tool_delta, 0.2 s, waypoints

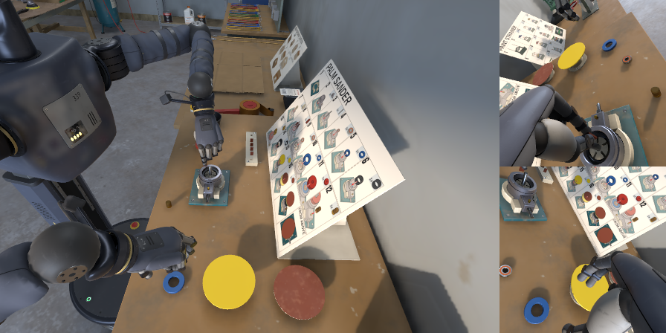R -139 503 224, 0 100 0, 79 0 62, 60, tips 15 9 124, 24 84 126, 6 84 125, -10 40 66, -22 39 59. L -106 535 560, 0 100 -6, -28 6 96, 0, tips 15 -40 124, 16 -53 126, 6 -45 63, -10 -42 56, -22 -42 51. Base. Camera 656, 4 70 71, 100 -6 0

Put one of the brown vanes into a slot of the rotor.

R500500500500500500500t500500500i500500500m500500500r500500500l500500499 L500500509503501499500t502491497i501509497m500500500r500500501l500500500 B500500500
